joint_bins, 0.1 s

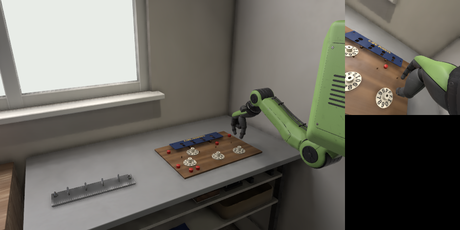R joints 25 2 92 -80 2, 613 -169 75, 1 0 -100, 100 -4 1, 16, tips 15 25 125, 15 68 125, 6 43 74, -10 40 66. Torso joints 660. Base. Camera -199 510 538, 86 -38 -34, -41 -91 -1

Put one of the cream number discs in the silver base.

123 126 137 125 125 43 128 128 128 128 128 128 128 128 128 128 128 128 128 128 128 128
